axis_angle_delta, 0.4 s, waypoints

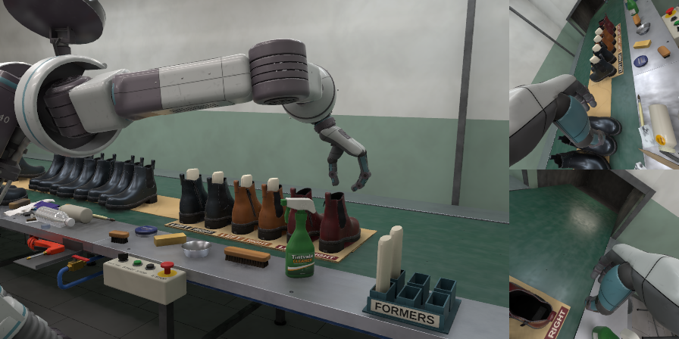R 738 -517 1001, 6 10 -99, 22 -97 -8, 44, tips 21 26 153, 30 90 154, 6 90 154. L 444 539 1062, 20 17 -96, -67 74 -1, 60, tips 21 -17 153, 30 -98 155, 6 -98 154. Base. Camera -403 -1236 1253, 71 68 -16, 69 -72 1

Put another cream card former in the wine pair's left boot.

right position: -6.0 -13.8 -2.2; gripper: 4.4; thumb: 0.0 0.0 0.0; index: 0.0 0.0 0.0; middle: 0.0 0.0 0.0
left position: 0.0 0.0 0.0; rotation: 0.62 0.74 0.25 0.1; gripper: 6.0; thumb: 0.0 0.0 0.0; index: 0.0 0.0 0.0; middle: 0.0 0.0 0.0
base: 0.0 0.0 0.0
